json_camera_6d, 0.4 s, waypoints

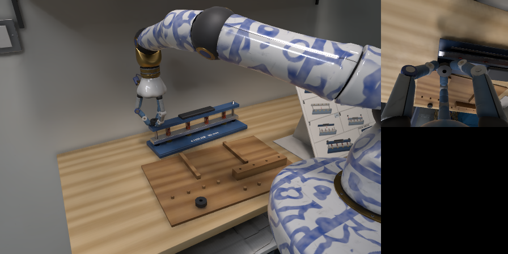R -117 -22 903, 3 90 44, 98 -10 15, 27, tips 0 -22 147, 19 11 146, -19 9 146. Base. Camera 488, -4 -90 -44
{"arm": {"position": [-0.117, -0.022, 0.903], "rotation": [-0.182, -0.431, 0.884, 0.983, -0.104, 0.152], "gripper": 0.027, "thumb": [0.000, -0.022, 0.147], "index": [0.019, 0.011, 0.146], "middle": [-0.019, 0.009, 0.146]}, "base": [0.000, 0.000, 0.000]}

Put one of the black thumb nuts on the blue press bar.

{"arm": {"position": [-0.116, -0.022, 0.905], "rotation": [-0.181, -0.432, 0.883, 0.983, -0.104, 0.150], "gripper": 0.047, "thumb": [0.000, -0.033, 0.146], "index": [0.027, 0.015, 0.146], "middle": [-0.028, 0.016, 0.146]}, "base": [0.000, 0.000, 0.000]}
